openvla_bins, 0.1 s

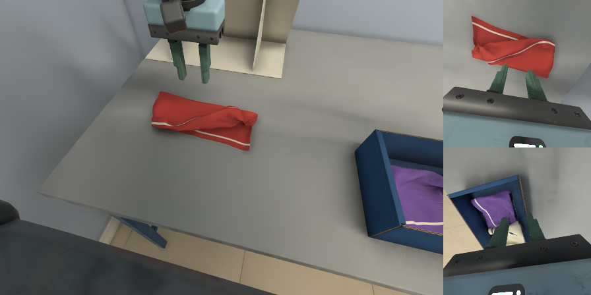R 348 -43 294, -1 56 83, 24 -80 55, 35. L -54 -142 392, 1 58 81, -97 -19 14, 36. Base. Head 14 55. Camera 363, 0 -57 -82

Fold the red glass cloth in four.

128 128 128 128 128 128 82 128 128 130 128 132 134 77 128 128 128 128 128
